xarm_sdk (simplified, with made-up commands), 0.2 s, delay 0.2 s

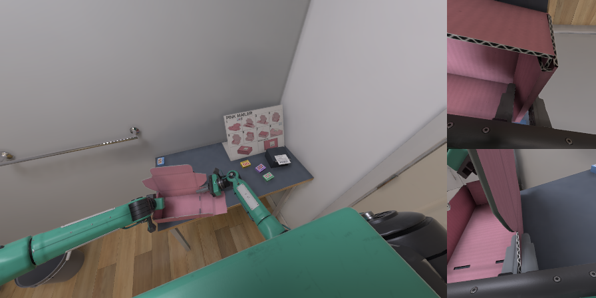R 560 -31 811, 17 93 -34, 98 -19 -4, 2. L 560 175 821, 53 -10 -84, 18 98 -1, 19. Base. Camera 131 -26 1556, 66 -23 -72, -33 -94 0
right.set_servo_cartesian([560.3, -31.4, 811.0, -173.9, -70.0, 73.4])
right.set_gripper_position(17)
left.set_servo_cartesian([559.9, 174.6, 820.6, -179.7, 32.7, 169.8])
left.set_gripper_position(149)
base.move(0.0, 0.0, 0.0)

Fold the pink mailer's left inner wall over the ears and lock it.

right.set_servo_cartesian([560.1, -33.3, 810.5, -174.7, -70.0, 74.7])
right.set_gripper_position(2)
left.set_servo_cartesian([560.9, 176.5, 817.9, -180.5, 32.2, 169.7])
left.set_gripper_position(0)
base.move(0.2, 0.0, 0.0)
